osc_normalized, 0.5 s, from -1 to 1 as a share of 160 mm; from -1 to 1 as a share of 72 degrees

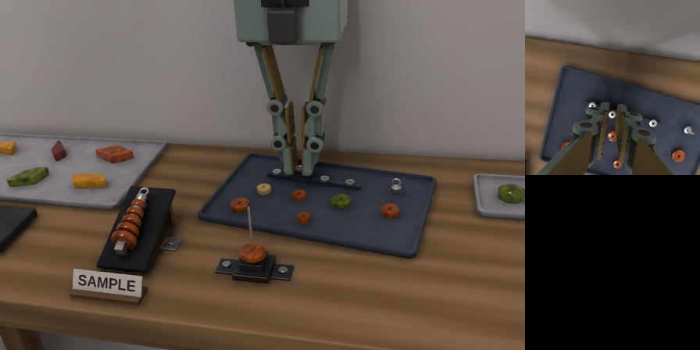R 784 -398 895, 0 0 -100, 0 -100 0, 11. Camera 129 -532 1256, 83 24 -50, 23 -97 -7

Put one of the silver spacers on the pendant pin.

[-0.518, 0.046, 0.316, 0.000, 0.000, 0.000, 0.90]
